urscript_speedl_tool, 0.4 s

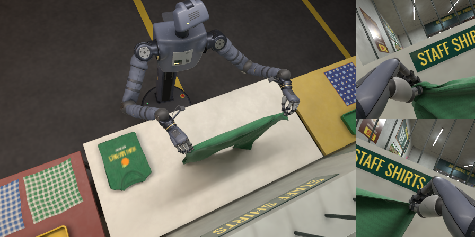R 182 1089 252, 57 65 -50, 26 -72 -64, 0, tips 15 41 125, 22 51 126, 4 50 124, -12 46 122, -28 49 109. L 728 1092 469, -6 66 -75, -26 72 65, 0, tips 16 -36 125, 22 -51 126, 2 -49 126, -13 -47 122, -27 -49 109. Base. Camera 1584, 10 93 35, 99 -11 0

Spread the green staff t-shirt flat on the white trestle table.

speedl(in_tool([0.035, 0.123, -0.098, -0.09, 0.00, -0.03]), a=5) # right
rq_move(255) # right
set_thumb([0.000, 0.000, 0.000]) # right
set_index([0.000, 0.000, 0.000]) # right
set_middle([0.000, 0.000, 0.000]) # right
set_ring([0.000, 0.000, 0.000]) # right
set_little([0.000, 0.000, 0.000]) # right
speedl(in_tool([0.038, -0.118, -0.107, 0.08, 0.00, 0.02]), a=5) # left
rq_move(255) # left
set_thumb([0.000, 0.000, 0.000]) # left
set_index([0.000, 0.000, 0.000]) # left
set_middle([0.000, 0.000, 0.000]) # left
set_ring([0.000, 0.000, 0.000]) # left
set_little([0.000, 0.000, 0.000]) # left
set_base([0.000, 0.000, 0.000])
